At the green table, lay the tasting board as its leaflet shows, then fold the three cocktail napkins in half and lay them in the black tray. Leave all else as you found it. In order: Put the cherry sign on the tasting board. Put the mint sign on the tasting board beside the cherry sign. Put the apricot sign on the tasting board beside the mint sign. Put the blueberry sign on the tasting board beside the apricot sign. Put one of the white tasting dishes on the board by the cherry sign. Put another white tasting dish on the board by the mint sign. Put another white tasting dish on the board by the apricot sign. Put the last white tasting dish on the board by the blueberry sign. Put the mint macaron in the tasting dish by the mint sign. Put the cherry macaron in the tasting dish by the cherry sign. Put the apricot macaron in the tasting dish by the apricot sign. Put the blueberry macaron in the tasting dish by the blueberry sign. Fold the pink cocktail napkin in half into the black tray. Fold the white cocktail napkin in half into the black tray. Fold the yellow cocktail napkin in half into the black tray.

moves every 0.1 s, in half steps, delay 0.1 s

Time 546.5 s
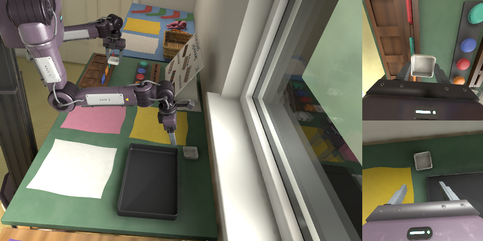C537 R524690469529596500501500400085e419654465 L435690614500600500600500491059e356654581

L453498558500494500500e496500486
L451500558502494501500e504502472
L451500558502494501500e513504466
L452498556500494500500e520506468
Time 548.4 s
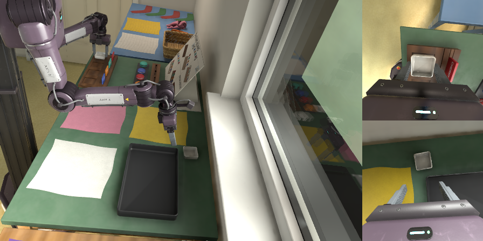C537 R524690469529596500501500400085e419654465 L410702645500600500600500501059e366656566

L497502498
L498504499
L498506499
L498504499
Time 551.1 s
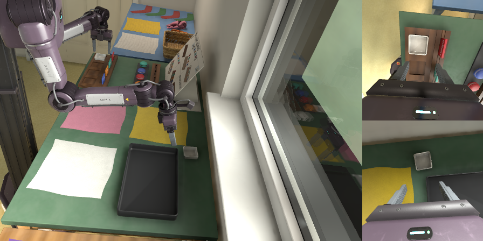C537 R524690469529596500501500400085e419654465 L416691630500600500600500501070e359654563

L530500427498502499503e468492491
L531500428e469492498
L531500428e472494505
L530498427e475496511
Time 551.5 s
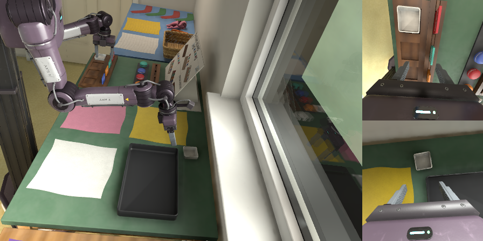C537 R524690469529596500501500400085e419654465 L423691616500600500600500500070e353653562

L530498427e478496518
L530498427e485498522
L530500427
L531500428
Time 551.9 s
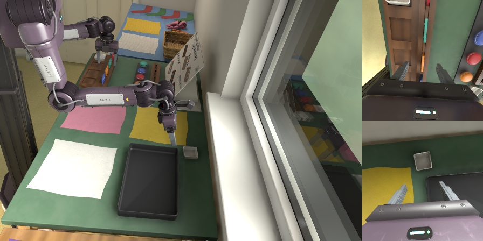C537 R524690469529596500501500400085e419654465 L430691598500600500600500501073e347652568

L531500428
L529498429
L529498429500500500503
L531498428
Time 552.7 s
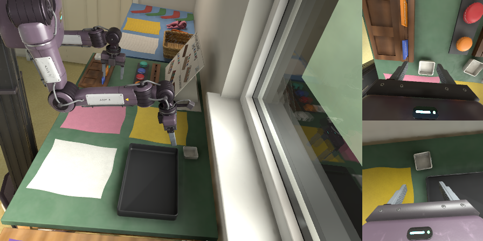C537 R525690469529596500501500400085e419654465 L444691568500600500600500500076e355654578

L519546454
L510558474
L500560491
L498550499
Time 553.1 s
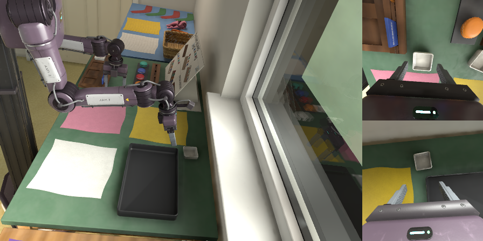C537 R525690469529596500501500400085e419654465 L448703559500600500600500500076e359655578

L497536501
L497518501
hold
hold
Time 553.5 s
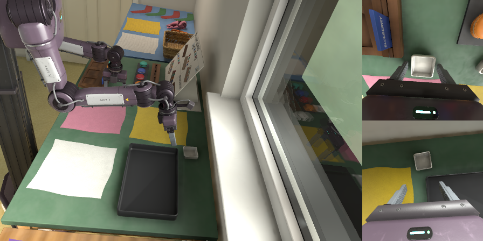C537 R524690469529596500501500400085e419654465 L447708559500600500600500500076e359655577

L499498502501500498496
hold
L497500501500500500500
hold
L497500501500500500496
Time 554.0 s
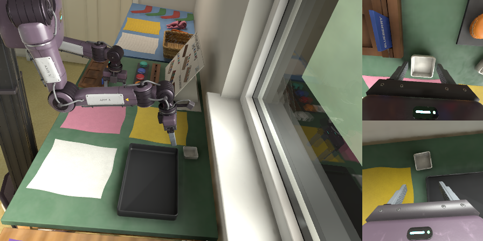C537 R524690469529596500501500400085e419654465 L447708560500600500600500500072e358655577

hold
L499498502500500500496
hold
L498498499500500500496
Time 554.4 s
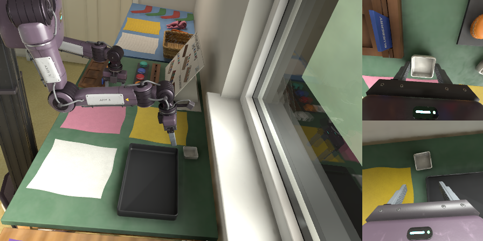C537 R524690469529596500501500400085e419654465 L447708560500600500600500500064e358655577

hold
L497500501500500500496
hold
hold
hold
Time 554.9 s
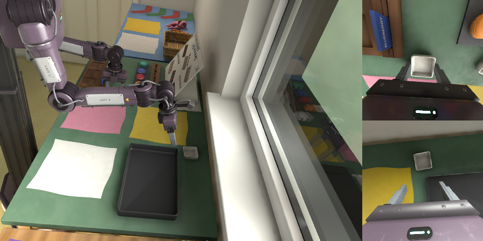C537 R524690469529596500501500400085e419654465 L447708560500600500600500500059e358655577

L497482501500500500496
L499464502
L500450500
L497442501
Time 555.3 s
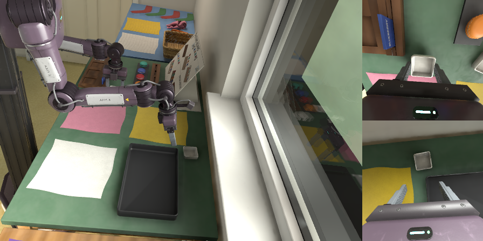C537 R524690469529596500501500400085e419654465 L447701560500600500600500500059e359655578

L492438509
L484444523e496500507
L475464541e478496506
L467486555e464492498
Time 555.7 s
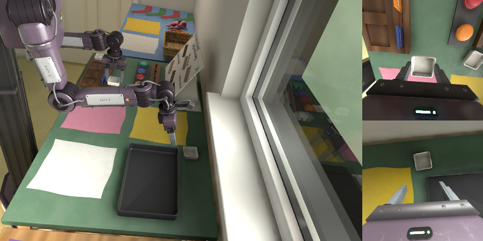C537 R525690469529596500501500400085e419654465 L445691563500600500600500500059e359655579

L463498562e458490492
L461500561
L463498562
L463498562500498500500
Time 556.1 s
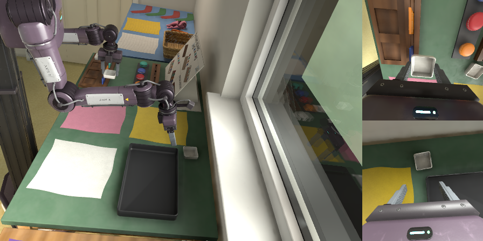C537 R524690469529596500501500400085e419654465 L437690576500600500600500500059e350653577

L463500562
L461500561
L461500561
L463500562
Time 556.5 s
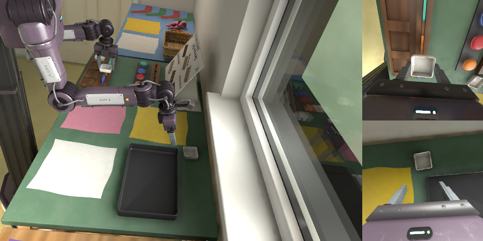C537 R524690469529596500501500400085e419654465 L428690592500600499600500500059e342650568

L464498560
L464498560
L463500562
L463500562
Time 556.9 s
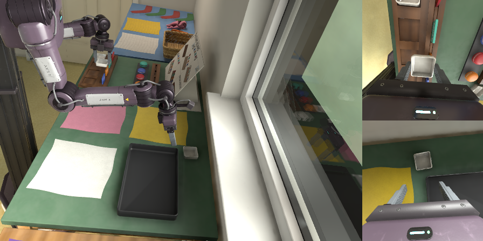C537 R524690469529596500501500400085e419654465 L422690603500600499600500500059e343649561

L461498561e518506485
L464500560e520508493
L465508558e517508503
L469520551502498501500e515506506
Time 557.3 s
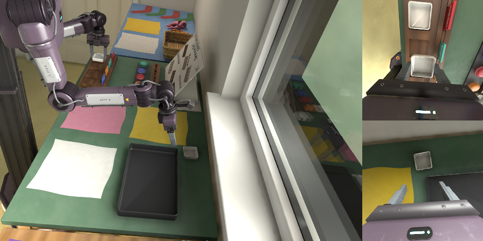C537 R524690469529596500501500400085e419654465 L413691618500600499600500501059e349651556

L480536532e507504504
L492546514501500498500e501502503
L496542502e497500505
L498532499e497500505
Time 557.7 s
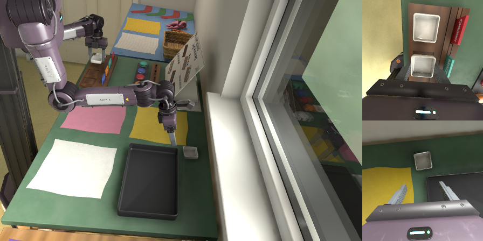C537 R524690469529596500501500400085e419654465 L410699623501600500600499501059e350651556

L498516499
hold
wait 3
L498500499
L497502501
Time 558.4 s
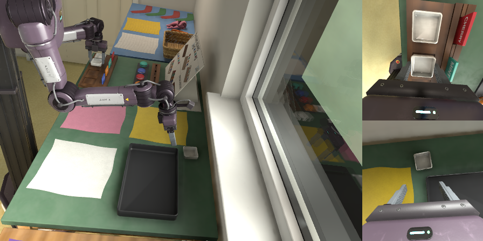C537 R524690469529596500501500400085e419654465 L410702623500600500600500501059e350651557

L497504501
L500504500
L500504500
L498504499
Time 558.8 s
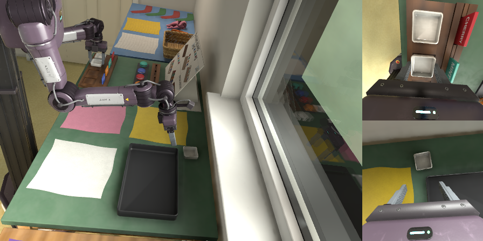C537 R524690469529596500501500400085e419654465 L410703623500600500600500501059e350651556

L498506499
L498506499
L498504499
L498504499
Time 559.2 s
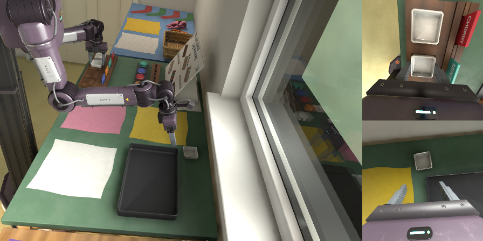C537 R524690469529596500501500400085e419654465 L410705623500600500600500501059e351651556

hold
hold
L497500501500500500511
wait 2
L498498499
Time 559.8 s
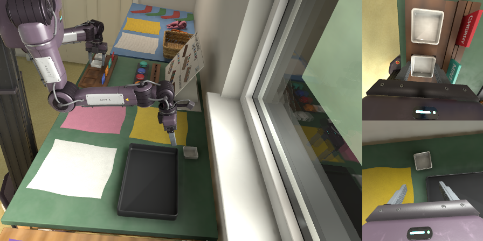C537 R524690469529596500501500400085e419654465 L410705623500600500600500501059e351651556

hold
hold
hold
hold
L498480499
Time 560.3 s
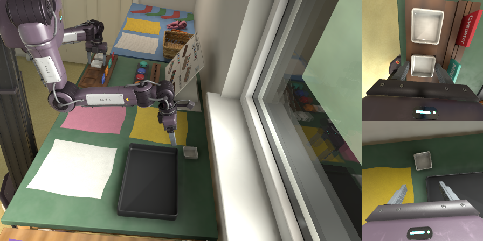C537 R524690469529596500501500400085e419654465 L410705623500600500600500501070e351651556

L498460499e484500523
L501446498
L507442495
L527454481500502500500
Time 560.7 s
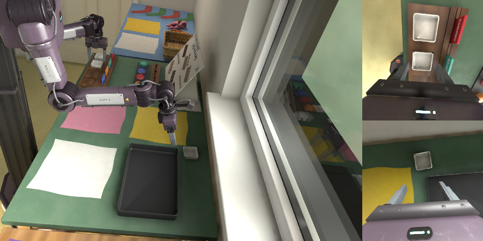C537 R524690469529596500501500400085e419654465 L411696622500600500600500501070e348651560

L547474465500506500500
L560488456500508500500
L563496453500508500500
L563498453498508499500
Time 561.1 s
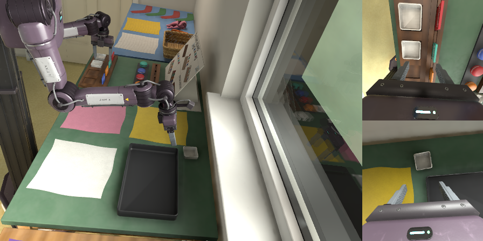C537 R524690469529596500501500400085e419654465 L422691614500600501600500497070e346652568

L562498455498508499500
L562500455500508500500
L563500453500508500503
L563498453498506499500
